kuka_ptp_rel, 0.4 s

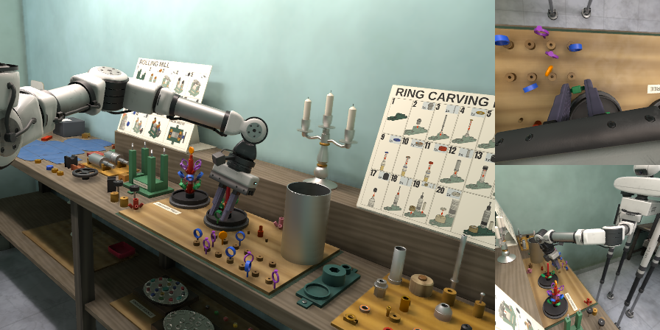R joints -26 99 104 87 69 95 -65, 718 -116 67, -33 17 -93, -10 97 21, 23. Torso joints 679. Camera -34 -705 461, 80 54 -27, 58 -81 7

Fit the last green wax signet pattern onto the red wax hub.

PTP_REL {A1 1.04, A2 3.70, A3 1.94, A4 0.20, A5 1.80, A6 -4.89, A7 -24.51}
GRIP(21.6)
